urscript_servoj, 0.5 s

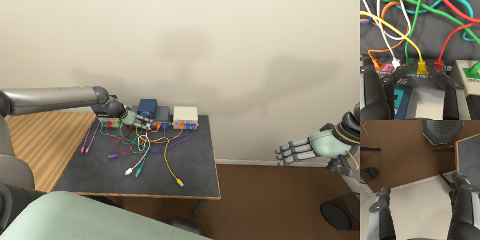R joints 144 57 -140 125 -74 21 59, 425 -330 275, 0 0 -100, 0 100 0, 126, tips 0 -75 145, 23 74 147, 0 74 147, -23 74 147. L joints 94 66 -120 96 -43 -5 32, 574 411 68, 34 -10 -94, -6 99 -13, 29, tips 0 24 145, 23 -100 131, 0 -22 147, -23 -103 129. Torso joints 799. Base. Camera 132 20 702, 64 17 -75, 25 -97 0
servoj([2.5142, 0.9992, -2.4387, 2.1877, -1.2900, 0.3594, 1.0280]) # right
rq_move(0) # right
set_thumb([0.000, -0.075, 0.145]) # right
set_index([0.023, 0.074, 0.147]) # right
set_middle([0.000, 0.074, 0.147]) # right
set_ring([-0.023, 0.074, 0.147]) # right
servoj([1.6395, 1.1599, -2.1027, 1.6699, -0.7433, -0.0908, 0.5589]) # left
rq_move(197) # left
set_thumb([0.000, 0.024, 0.145]) # left
set_index([0.023, -0.100, 0.131]) # left
set_middle([0.000, -0.022, 0.147]) # left
set_ring([-0.023, -0.103, 0.129]) # left
set_torso([0.799])
set_base([0.000, 0.000, 0.0000])

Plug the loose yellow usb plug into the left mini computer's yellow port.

servoj([2.5099, 0.9989, -2.4396, 2.1869, -1.2868, 0.3558, 1.0283]) # right
servoj([1.7531, 1.1772, -2.1378, 1.9137, -0.8536, -0.0083, 0.1408]) # left
rq_move(205) # left
set_thumb([0.000, 0.022, 0.146]) # left
set_index([0.023, -0.104, 0.128]) # left
set_middle([0.000, -0.020, 0.147]) # left
set_torso([0.801])
set_base([0.000, 0.000, 0.0003])
